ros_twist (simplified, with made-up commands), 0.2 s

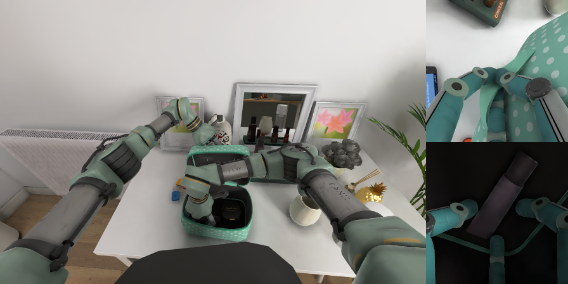R 396 9 770, 0 0 -100, -96 29 0, 48, tips 0 -32 146, 28 16 146, -28 16 147. L 587 -87 910, -23 -61 -76, -57 -55 61, 0, tips 0 5 148, 5 -4 148, -9 -7 149. Base. Camera 111 -8 1390, 75 -7 -66, -9 -100 0

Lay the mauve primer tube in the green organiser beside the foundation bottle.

right_twist: {linear: {x: -0.004, y: -0.012, z: 0.065}, angular: {x: 0.00, y: 0.00, z: 0.00}}
right_gripper: {position: 0.048}
right_thumb: {thumb_x: 0.000, thumb_y: 0.000, thumb_z: 0.000}
right_index: {index_x: 0.000, index_y: 0.000, index_z: 0.000}
right_middle: {middle_x: 0.000, middle_y: 0.000, middle_z: 0.000}
left_twist: {linear: {x: 0.000, y: 0.000, z: 0.000}, angular: {x: 0.00, y: 0.00, z: 0.00}}
left_gripper: {position: 0.044}
left_thumb: {thumb_x: 0.000, thumb_y: 0.000, thumb_z: 0.000}
left_index: {index_x: 0.000, index_y: 0.000, index_z: 0.000}
left_middle: {middle_x: 0.000, middle_y: 0.000, middle_z: 0.000}
cmd_vel: {linear: {x: 0.000, y: 0.000}, angular: {z: 0.00}}
